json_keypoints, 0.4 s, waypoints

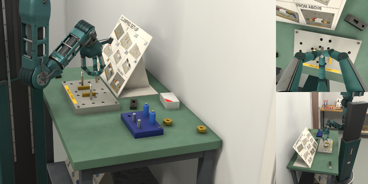R 41 307 118, -2 24 -97, 62 -76 -20, 6, tips 0 -12 151, 10 6 150, -9 5 150. Base. Camera 1321 -997 787, -58 72 -38, 77 64 3
{"arm": {"points": [43.4, 279.1, 234.6, 32.9, 317.2, 120.6, 48.7, 297.7, 115.5], "thumb": [0.0, -11.7, 151.0], "index": [9.8, 5.7, 150.4], "middle": [-8.9, 5.1, 150.3]}, "base": [0.0, 0.0, 0.000]}

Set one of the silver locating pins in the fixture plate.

{"arm": {"points": [-12.2, 321.3, 212.3, -21.2, 332.1, 92.4, -3.7, 312.6, 92.2], "thumb": [0.0, 6.3, 140.3], "index": [-12.4, -6.9, 133.8], "middle": [12.1, -6.8, 134.5]}, "base": [-0.1, 0.0, 0.000]}
